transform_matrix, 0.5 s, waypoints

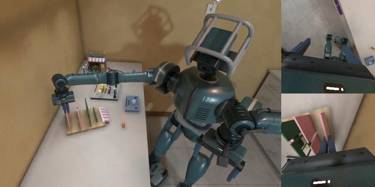R 493 -563 898, -1 0 -100, 91 -41 -1, 4. L 360 211 1110, 0 0 -100, 0 -100 0, 110. Base. Camera 777 227 1624, -61 -51 -60, -68 72 7
right matrix: 0.410 0.912 -0.005 0.493 0.912 -0.410 0.001 -0.563 -0.001 -0.005 -1.000 0.898; gripper: 0.004
left matrix: 1.000 0.001 0.000 0.360 0.001 -1.000 0.000 0.211 0.000 0.000 -1.000 1.110; gripper: 0.110
base: 0.000 0.000 0.000

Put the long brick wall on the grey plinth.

right matrix: 0.419 0.908 -0.004 0.482 0.908 -0.419 0.001 -0.570 -0.001 -0.005 -1.000 0.996; gripper: 0.000
left matrix: 1.000 0.001 0.001 0.359 0.001 -1.000 0.000 0.211 0.001 0.000 -1.000 1.110
